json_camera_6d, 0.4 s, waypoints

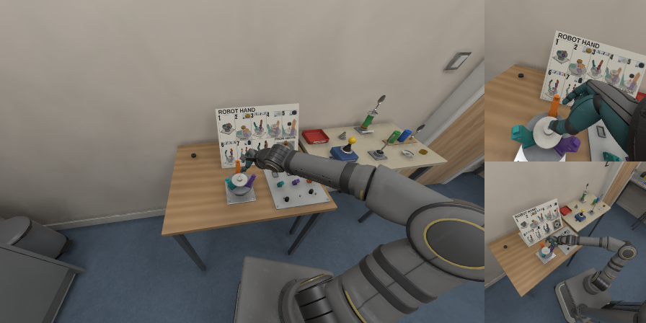R 4 15 636, -51 56 66, 10 -72 69, 24, tips 13 14 104, 13 65 106, 5 36 62. Base. Head 9 46. Camera 636, 0 -70 -72
{"arm": {"position": [0.004, 0.015, 0.636], "rotation": [-0.857, -0.413, -0.309, 0.099, -0.719, 0.688], "gripper": 0.024, "thumb": [0.013, 0.014, 0.104], "index": [0.013, 0.065, 0.106], "middle": [0.005, 0.036, 0.062]}, "base": [0.000, 0.000, 0.000], "head": [0.155, 0.798]}

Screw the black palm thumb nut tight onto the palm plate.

{"arm": {"position": [0.006, 0.015, 0.636], "rotation": [-0.856, -0.413, -0.309, 0.099, -0.719, 0.688], "gripper": 0.025, "thumb": [0.013, 0.014, 0.104], "index": [0.013, 0.065, 0.106], "middle": [0.006, 0.037, 0.062]}, "base": [0.000, 0.016, 0.000], "head": [0.156, 0.798]}
